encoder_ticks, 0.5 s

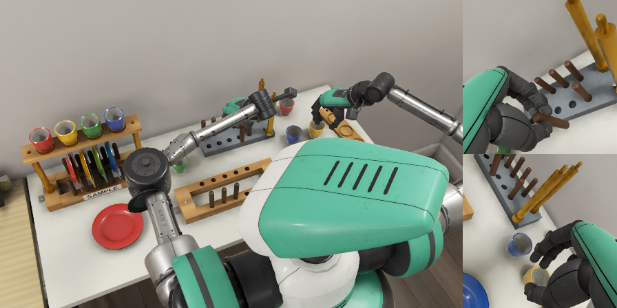R joints 92 91 -80 119 93 -57 -2, 461 -318 986, 1 0 -100, 86 50 1, 26, tips 15 26 124, 24 67 125, 6 67 125, -10 40 66, -22 39 59. L joints 101 6 -91 84 56 -87 87, 545 -93 976, 0 -1 -100, -99 -14 0, 6, tips 15 -37 124, 24 -55 125, 6 -59 125, -10 -40 59, -21 -39 54. Torso joints 237. Base. Camera -208 277 1946, 55 -25 -80, -39 -92 2
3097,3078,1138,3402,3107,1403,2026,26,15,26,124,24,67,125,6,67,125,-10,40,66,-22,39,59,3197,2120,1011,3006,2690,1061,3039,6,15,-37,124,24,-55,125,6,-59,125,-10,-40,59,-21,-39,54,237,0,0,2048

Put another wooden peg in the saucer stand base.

3099,3078,1141,3403,3107,1399,2027,26,15,26,124,24,67,125,7,67,125,-10,40,65,-21,39,60,3207,2305,1024,3389,2705,1050,3052,0,16,-47,121,23,-50,124,6,-53,123,-11,-42,57,-21,-40,52,235,0,0,2048
